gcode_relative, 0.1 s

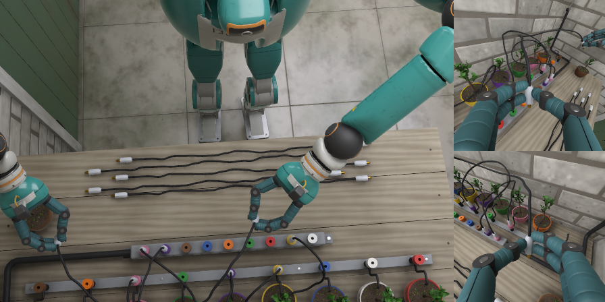R 588 -416 219, 67 32 -67, 48 -88 6, 5, tips 0 -12 144, 12 11 146, -12 11 146. L 578 -4 221, 51 -71 -48, -74 -65 17, 5, tips 0 11 144, 12 -10 146, -12 -11 146. Base. Camera 707 -79 1221, -27 2 -96, 8 100 0

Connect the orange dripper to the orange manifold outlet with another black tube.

T1 G91 G1 X4.7 Y3.4 Z-8.7 A2.3 B-4.3 C-3.8 S0.0
T1 M100 (thumb) 0.0 3.0 -3.0
T1 M100 (index) 0.0 -2.0 -2.0
T1 M100 (middle) 0.0 -2.0 -2.0
T2 G91 G1 X1.6 Y-11.7 Z-8.6 A-2.5 B-3.2 C2.8 S0.0
